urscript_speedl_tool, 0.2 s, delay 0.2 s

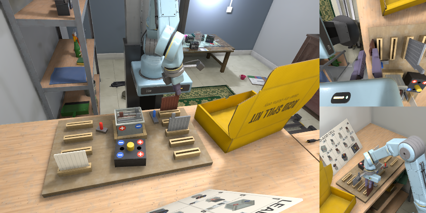R 101 385 572, 28 95 12, 38 0 -92, 17. Camera 513, 5 63 77, 100 -8 0

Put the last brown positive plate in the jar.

speedl(in_tool([0.000, -0.001, 0.003, 0.00, 0.00, 0.00]), a=5)
rq_move(255)
